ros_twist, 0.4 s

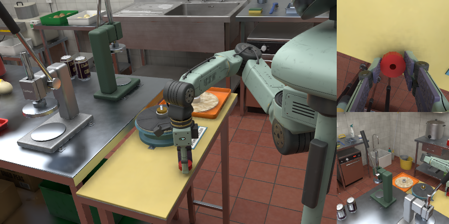R 491 185 26, 0 0 -100, 71 -70 0, 40. Camera -129 746 670, 68 -56 -48, -68 -73 -10

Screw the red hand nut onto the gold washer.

twist: {linear: {x: 0.037, y: -0.019, z: 0.189}, angular: {x: 0.00, y: 0.00, z: 0.00}}
gripper: {position: 0.028}
